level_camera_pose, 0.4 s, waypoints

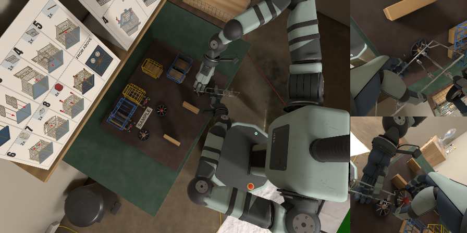R 126 953 321, 5 100 -2, -51 1 -86, 50, tips 13 5 104, 17 67 105, 4 70 105, -11 66 103. L 177 1022 315, 2 3 100, 2 -100 3, 60, tips 13 -1 104, 18 -77 105, 3 -69 106, -10 -73 103. Base. Camera 1099, 0 98 18, 100 0 0
R531738330505600498449501414050t500500500i500500500m500500500r500500500 L544756329502503600502400503060t500500500i500500500m500500500r500500500 B500500500

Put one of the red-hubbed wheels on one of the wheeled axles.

R531739330505600498449501414035t499509499i501496500m499497500r500498500 L544756329502503600502400503045t500487501i500507501m500505500r500502500
